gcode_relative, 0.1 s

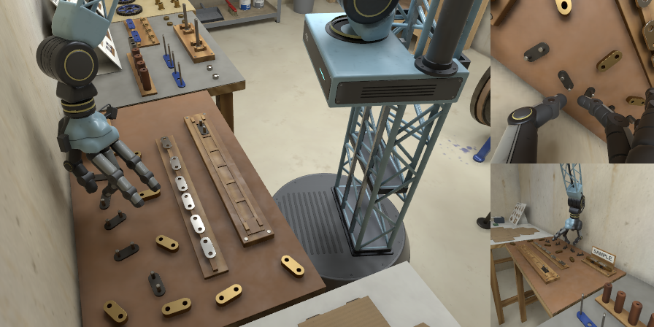R 692 340 66, 1 19 -98, -91 41 7, 18, tips 0 -22 176, 30 125 157, 0 19 178, -30 124 157. Camera 404 949 672, -4 -74 -67, -100 6 -1

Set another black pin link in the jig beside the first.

G91 G1 X0.5 Y-0.6 Z-7.7 A0.0 B0.0 C0.0 S16.2
